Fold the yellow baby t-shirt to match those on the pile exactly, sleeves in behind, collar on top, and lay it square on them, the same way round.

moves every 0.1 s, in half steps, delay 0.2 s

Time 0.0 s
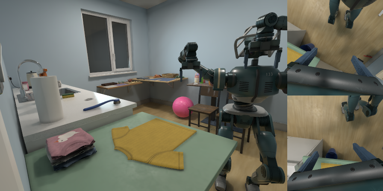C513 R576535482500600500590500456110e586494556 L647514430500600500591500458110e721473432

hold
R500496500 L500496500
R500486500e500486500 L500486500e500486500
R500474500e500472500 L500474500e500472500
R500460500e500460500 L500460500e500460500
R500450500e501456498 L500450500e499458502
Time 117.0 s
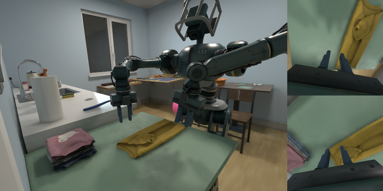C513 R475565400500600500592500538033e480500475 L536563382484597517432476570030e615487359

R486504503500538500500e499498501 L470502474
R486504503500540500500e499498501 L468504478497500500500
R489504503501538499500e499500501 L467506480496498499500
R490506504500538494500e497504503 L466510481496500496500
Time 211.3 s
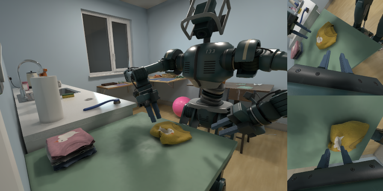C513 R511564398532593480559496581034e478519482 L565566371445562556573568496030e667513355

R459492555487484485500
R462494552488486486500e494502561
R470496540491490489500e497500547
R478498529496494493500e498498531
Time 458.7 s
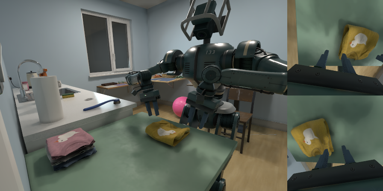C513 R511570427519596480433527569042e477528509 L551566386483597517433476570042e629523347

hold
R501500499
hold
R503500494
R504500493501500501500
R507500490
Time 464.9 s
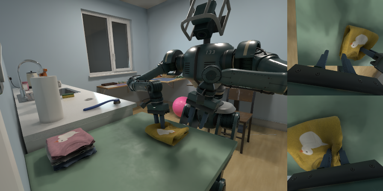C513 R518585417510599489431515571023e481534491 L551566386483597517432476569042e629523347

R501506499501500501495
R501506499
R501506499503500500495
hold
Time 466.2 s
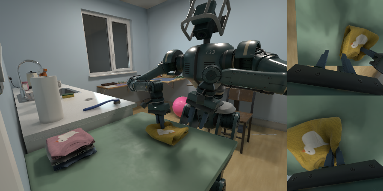C513 R519584416510599489431514571008e481535489 L551566386483597517432476570042e629523347

R500502503493500490500 L493504504
R501500501490500488500 L492504506497500497500
R500500500487500488500 L490506507497500497500
R501500499484500485500 L490506507497500497500
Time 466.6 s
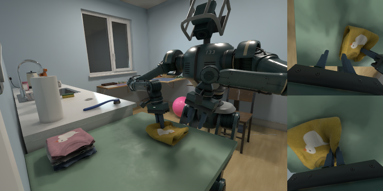C513 R519584416514598485432521570008e481535492 L549567387483597517432476570042e627523347

R501498499484500485500 L487506507496500496500
R500498500485500483500 L489506506
R500498500484500485500 L489506509497502497500
R501500501483500483500 L490508507497502497500
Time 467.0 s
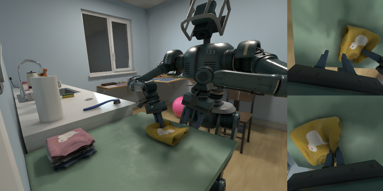C513 R519583416524594475435534568008e481536499 L547568389486598514432480570042e623524347

R501498499483500483500 L489506509497500497500
R501498499485500483500 L490508507496498496500
R500498500484500485500 L490508507496500496500
R500498500484500485500 L490508507
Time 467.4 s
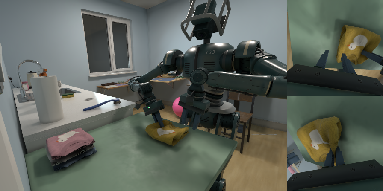C513 R519583416534587465440549563008e481538507 L545570390488599512432483571042e618524348

R500498500484500485500 L490508507497500497500
R501498499484500485500 L490508507496500496500
R501496499484500485500 L490508507496500496500
R500498500484500485500 L492508509497500497500
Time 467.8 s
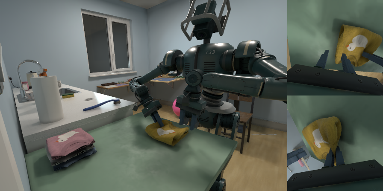C513 R519582416543578455446562556008e483539514 L543571392491599509431487571042e614525349

R499498499484500485500 L492508509497500497500
R500498500487500488500 L493508507497500497500
R500498500490500490500 L494506506
R500500500493500493500 L497504503499500499500
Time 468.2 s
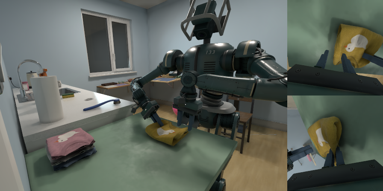C513 R519582416551568447453573549008e484541519 L541573394493600507431490572042e610525350

R500500500496500496500 L499502501
R500500500
hold
hold
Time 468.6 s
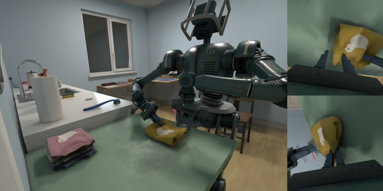C513 R519582416554563444456577546008e486542521 L541574394494600506431492572042e608526351

L499502501
hold
L497506503
L496508504501500501500
L494510506
L496510504503500503500
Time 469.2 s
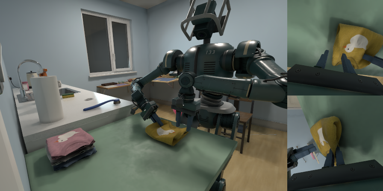C513 R519582416554564444456577546008e486542521 L540574394494600506431491572042e607526351

L496510504
L496510504
L496510504501498501500
L496512504
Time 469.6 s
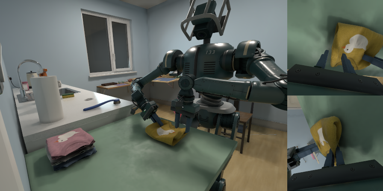C513 R519582416554564444456577546008e486542521 L540576395492599508431489572042e608527352

L497512503501500501500
L497512503
L497512503
L499512501
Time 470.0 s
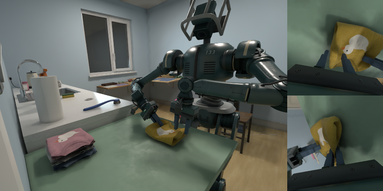C513 R519582416554564444456577546008e486542521 L539579396492599508431488571042e607529352

L499510501
L499510501
L499512501
L499512501
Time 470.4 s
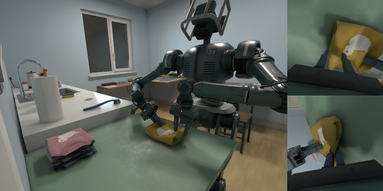C513 R519582416554564444456577546008e486542521 L538581397492599509431488571042e607530353

L499512501
L499512501
L500510500
L500508500
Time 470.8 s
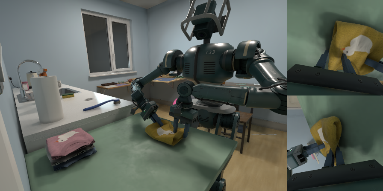C513 R519582416554564444456577546008e486542521 L538583397492599509431488571042e607531353

hold
L500500500
hold
hold
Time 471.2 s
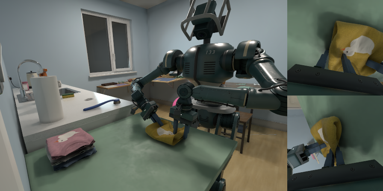C513 R519582416554564444456577546008e486542521 L538585397491599509431488571042e607532353

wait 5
L500502500
L500504500
hold
L500504500501500499497
hold
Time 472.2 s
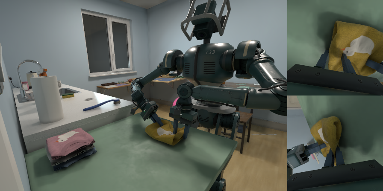C513 R519582416554564444456577546008e486542521 L538585397491599509431488571042e607532353

L499504501500500500495
L499506501
L499506501499500499495
L499506501
